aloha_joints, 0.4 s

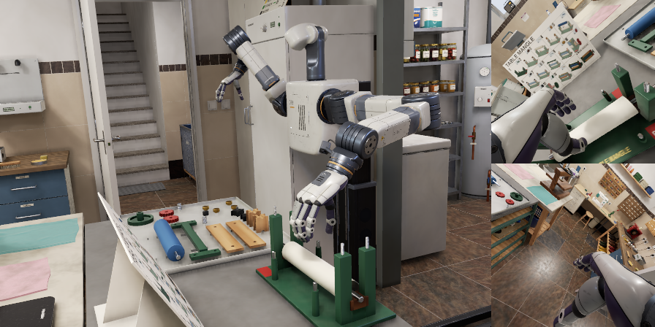R joints 148 16 74 104 68 95 57, 193 -596 379, 0 0 -100, 100 0 0, 96, tips 15 -12 123, 21 106 124, 4 106 125, -13 107 122, -28 104 102. L joints 76 95 -82 76 107 -50 -25, 458 681 148, 0 1 -100, -100 -2 0, 56, tips 15 -11 125, 21 -82 126, 4 -82 126, -12 -83 122, -27 -83 109. Torso joints 746. Base. Camera 914 1488 501, -34 -92 -20, -93 36 -6
[1.321, 1.660, -1.426, 1.318, 1.860, -0.866, -0.431, 0.58, 0.015, -0.011, 0.125, 0.021, -0.082, 0.126, 0.004, -0.082, 0.126, -0.012, -0.083, 0.122, -0.027, -0.083, 0.109, 2.577, 0.272, 1.283, 1.814, 1.189, 1.658, 0.987, 1.00, 0.015, -0.012, 0.123, 0.021, 0.106, 0.124, 0.004, 0.106, 0.125, -0.013, 0.107, 0.122, -0.028, 0.104, 0.102, 0.746, 0.000, 0.000, 0.000]

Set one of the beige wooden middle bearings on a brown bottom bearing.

[1.526, 1.697, -1.394, 1.497, 1.827, -1.109, -0.457, 0.45, 0.015, -0.016, 0.125, 0.021, -0.076, 0.125, 0.004, -0.075, 0.126, -0.012, -0.076, 0.122, -0.027, -0.078, 0.109, 2.576, 0.273, 1.282, 1.813, 1.189, 1.659, 0.987, 1.00, 0.015, -0.012, 0.123, 0.021, 0.106, 0.124, 0.004, 0.106, 0.125, -0.013, 0.107, 0.122, -0.028, 0.104, 0.102, 0.746, 0.000, 0.000, 0.000]
